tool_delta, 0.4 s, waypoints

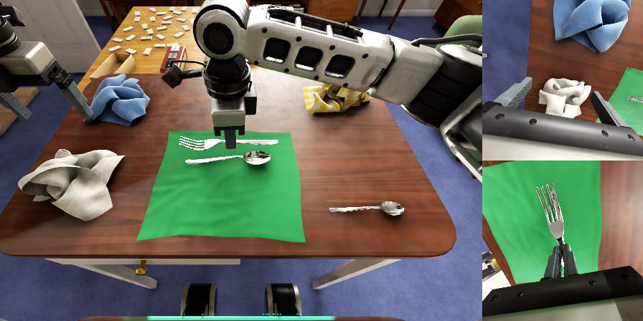R -21 329 285, 0 100 0, -6 0 100, 6. L -356 286 318, 0 100 0, 100 0 0, 110. Base. Head 0 54. Camera 1201, 0 81 58, 100 0 0

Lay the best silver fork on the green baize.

R508499532500501506494 L500500500 B500500500 E501501
